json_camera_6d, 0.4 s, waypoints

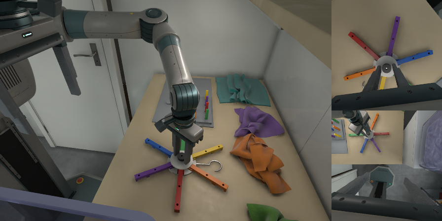R -246 -9 401, 2 79 62, -32 59 -74, 128. L 59 167 676, 3 79 62, -68 -44 59, 42. Base. Camera 592, -3 -79 -62
{"right": {"position": [-0.246, -0.009, 0.401], "rotation": [0.947, 0.179, -0.265, -0.319, 0.592, -0.740], "gripper": 0.128}, "left": {"position": [0.059, 0.167, 0.676], "rotation": [-0.733, 0.434, -0.524, -0.680, -0.437, 0.589], "gripper": 0.042}, "base": [0.000, 0.000, 0.000]}

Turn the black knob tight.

{"right": {"position": [-0.246, -0.009, 0.402], "rotation": [0.947, 0.178, -0.266, -0.319, 0.591, -0.741], "gripper": 0.128}, "left": {"position": [0.059, 0.167, 0.675], "rotation": [0.270, 0.588, -0.763, -0.963, 0.187, -0.196], "gripper": 0.042}, "base": [0.000, 0.000, 0.000]}
